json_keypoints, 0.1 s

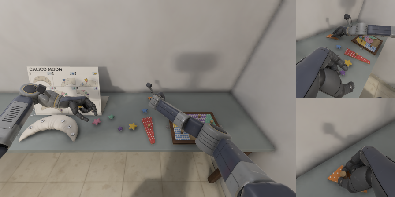R 771 -37 785, 55 43 -72, 62 -79 0, 4, tips 15 32 125, 16 59 127, 6 44 74, -10 40 66, -21 39 59. L 481 263 931, -47 -62 -63, -80 60 0, 17, tips 15 -24 124, 15 -69 125, 6 -44 74, -10 -40 66, -22 -39 59. Base. Head 0 41. Camera 118 2 1359, 75 0 -66, 0 -100 0
{"right": {"points": [705.7, -88.2, 871.3, 763.7, -27.2, 784.9, 778.7, -46.3, 784.9], "thumb": [15.2, 31.9, 125.0], "index": [15.7, 58.7, 126.7], "middle": [6.2, 43.7, 73.8], "ring": [-9.9, 40.1, 66.0], "little": [-21.3, 39.1, 59.2]}, "left": {"points": [537.3, 336.7, 1006.8, 466.4, 273.7, 931.1, 495.8, 251.4, 931.0], "thumb": [15.0, -24.4, 124.4], "index": [15.2, -68.8, 125.5], "middle": [6.5, -43.9, 73.8], "ring": [-9.6, -39.8, 66.1], "little": [-21.6, -39.1, 59.0]}, "base": [0.0, 0.0, 0.000], "head": [0.000, 0.721]}

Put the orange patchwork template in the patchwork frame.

{"right": {"points": [705.7, -88.2, 871.2, 764.7, -28.5, 784.8, 777.7, -45.0, 784.8], "thumb": [15.2, 33.7, 123.7], "index": [15.8, 56.0, 125.2], "middle": [6.2, 43.7, 71.8], "ring": [-9.9, 40.1, 64.0], "little": [-21.0, 39.1, 58.8]}, "left": {"points": [537.4, 336.6, 1006.8, 466.6, 273.6, 931.0, 495.8, 251.4, 930.9], "thumb": [15.1, -24.2, 124.4], "index": [15.1, -68.9, 125.5], "middle": [6.4, -43.8, 73.5], "ring": [-9.6, -39.9, 66.2], "little": [-21.4, -39.1, 59.0]}, "base": [0.1, 0.0, 0.000], "head": [-0.002, 0.720]}
